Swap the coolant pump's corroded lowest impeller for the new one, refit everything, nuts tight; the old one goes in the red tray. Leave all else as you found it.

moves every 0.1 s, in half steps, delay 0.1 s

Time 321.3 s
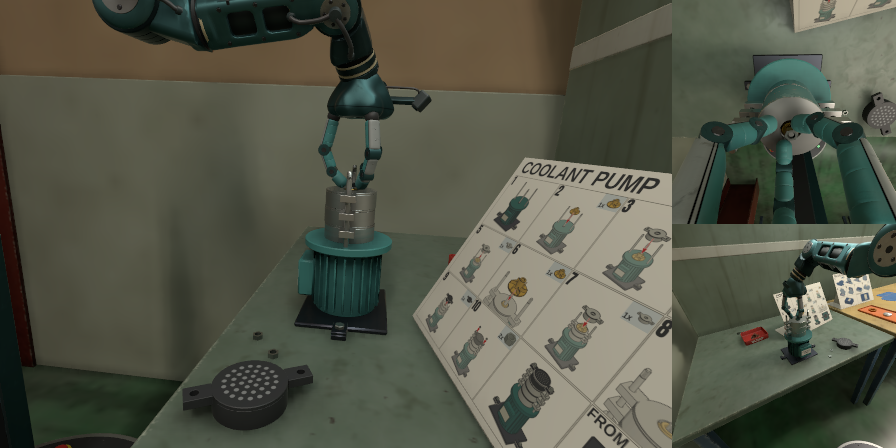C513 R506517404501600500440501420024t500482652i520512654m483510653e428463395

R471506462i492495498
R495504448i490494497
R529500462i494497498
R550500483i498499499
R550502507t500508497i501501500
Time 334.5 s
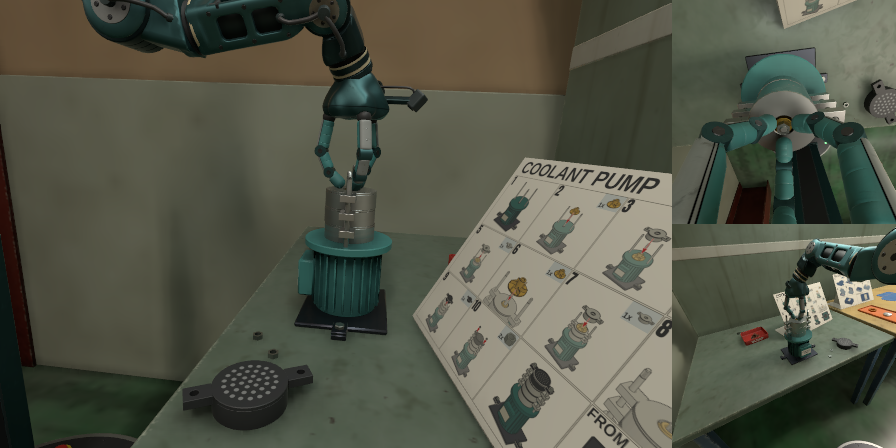C513 R505517400500600499446500416019t500482652i516509652m485509652e430461393

R502500502502444500500
hold
hold
R500498498500500500500
hold
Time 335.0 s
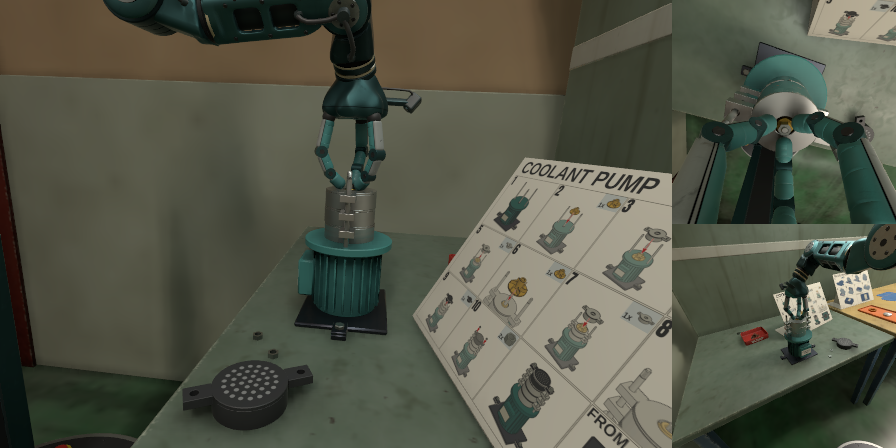C513 R506517400500600500468500405019t500482652i516509652m485509652e434457391

R500500500
Rt500503500i498499500m502499500
R500502500500502500500t500505500i496498500m504498500
R500504500500504500500t500505500
R500504500500506500500t500505500i496498500m504498500
R500504500498512500500t500505500i496498500m504498500
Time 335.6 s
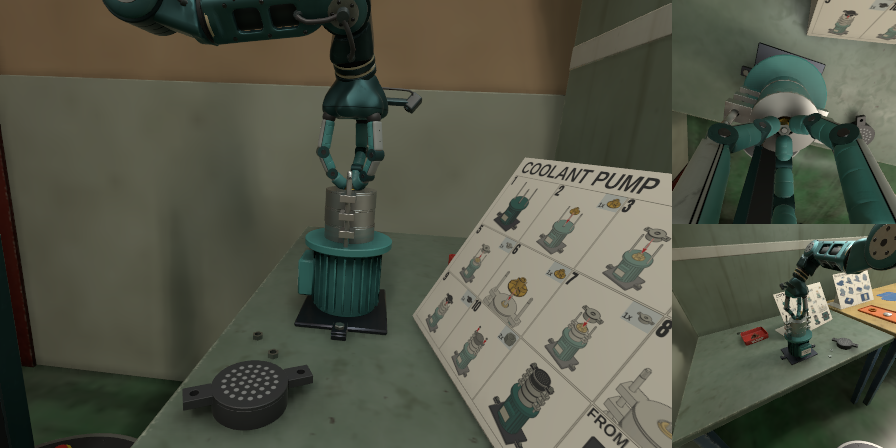C513 R506517400500600501466501406011t500487653i513507652m488507652e434458391

R498504498498542500500t500499500i500500501m502499500
R498504498500576502500t500509495i489494493m511494493
R498504498500594500500t500518489i478487484m522487484
R500504500500598500500t500526483i470483475m529483476
R498506500500598500500t500522486i477486482m523487482
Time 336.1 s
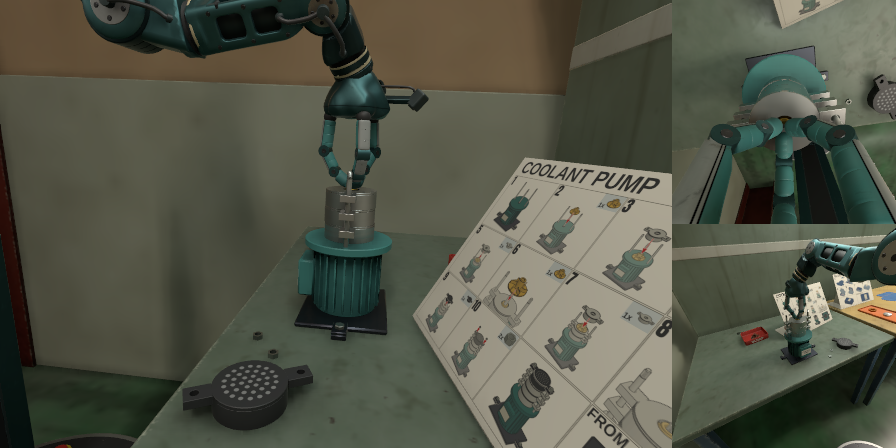C513 R506517400500600500417500444000t500494649i507504650m493504650e426465395

R500508502500592500500t500517489i477487482m524486481
R500506502500560500500t500518488i476486480m524486480
Rm525486480
hold
hold
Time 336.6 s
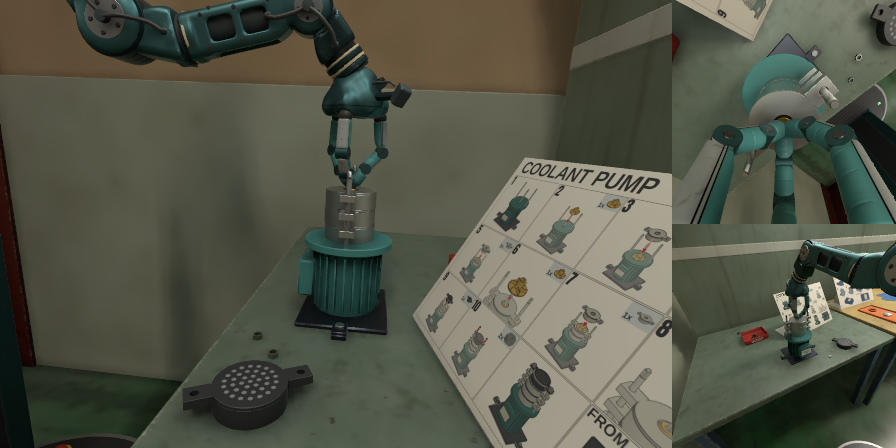C513 R506517400500600501401501485000t500493650i507504650m493504650e423467398

R500498500t500516490i478487483m522487483
R500490500t500505496i489494492m511494492
Rt500493501i503502500m497502500
R500490500t500489503i508505503m492505503
Rm492505503
hold
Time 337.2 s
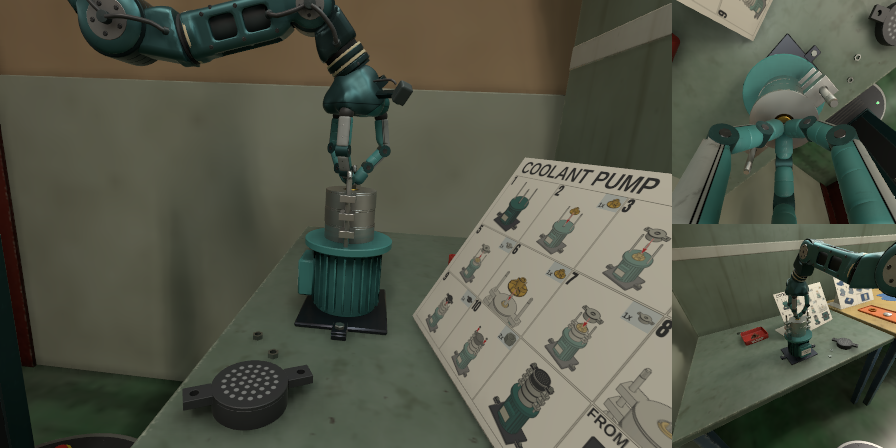C513 R506515400500600500401500485010t500486651i511506651m489506651e423467398

hold
hold
hold
hold
hold
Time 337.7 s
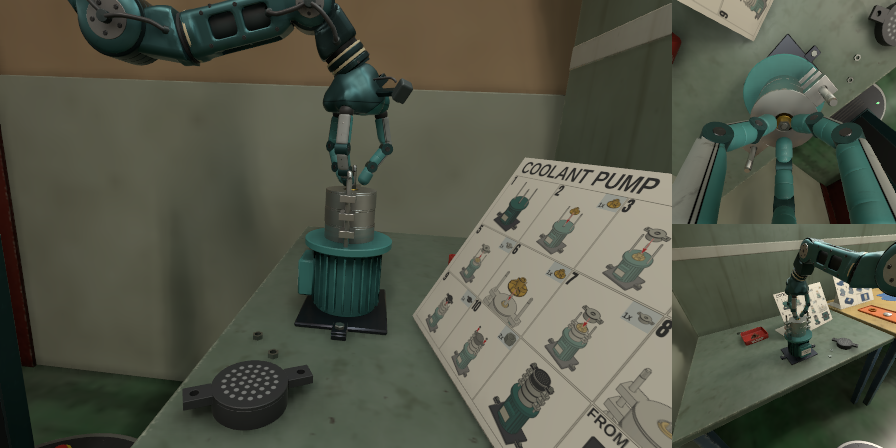C513 R506516400500600500401500485019t500482653i515509653m485509653e423467398

hold
hold
hold
R500506500
R500512500
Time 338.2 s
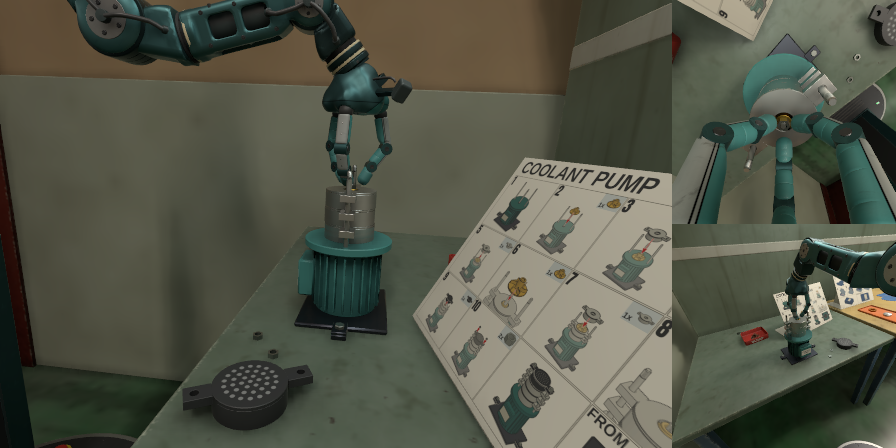C513 R506516400500600500401500485019t500482653i515509653m485509653e423467398

hold
R500504500
hold
hold
R500500500498462500500
R500500500498424500500
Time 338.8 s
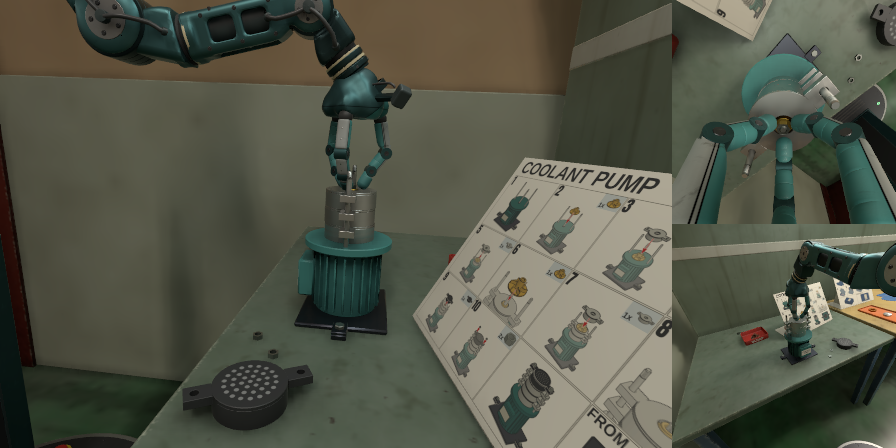C513 R505517400500600500402500482019t500482653i515509653m485509653e423467397

R502500500500406500500
R502500498502404500500
R502500498502404500500
R500500500500410500500
R500500500500442500500
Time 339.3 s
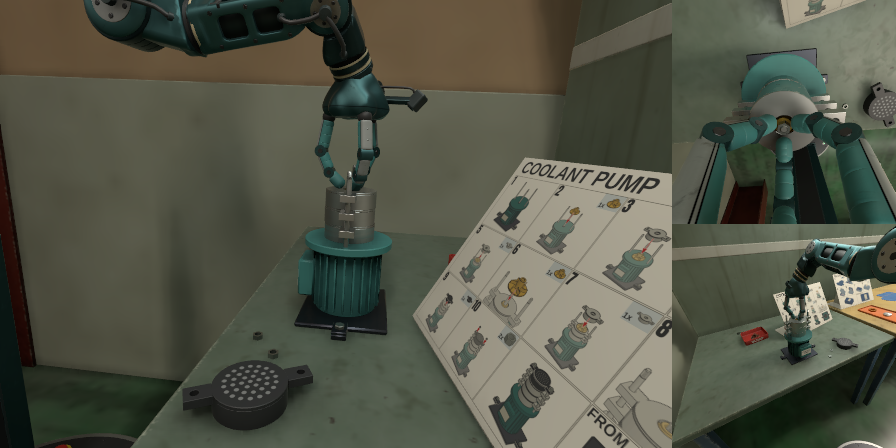C513 R505517400500600500448500415019t500482653i515509653m485509653e432460392

hold
hold
hold
hold
R500502500500502500500t500503500i497498500m503498500
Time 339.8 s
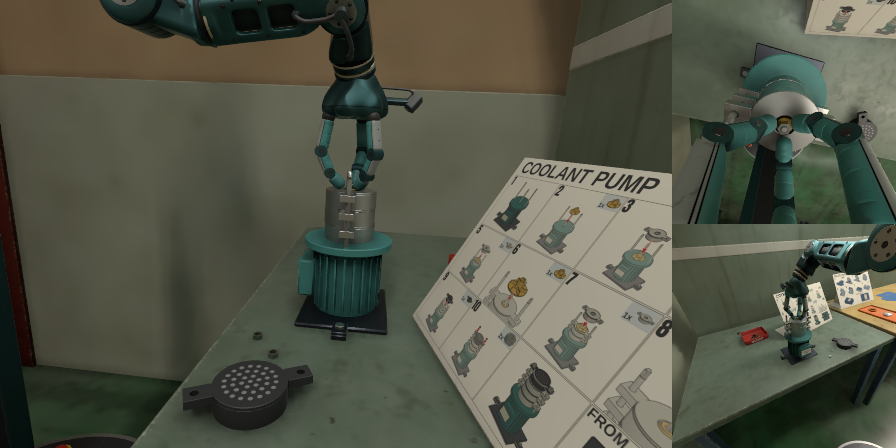C513 R505517400500600500463500407019t500482653i515509653m485509653e433458391

R500504500500504500500t500505500i495497500m505497500
R500504500500504500500t500505500
R500504500500510500500t500505500i495497500m505497500
R500504500500540500500t500501500i500500499m505497500
R500504500500574500500t500502499i497498499m502499499
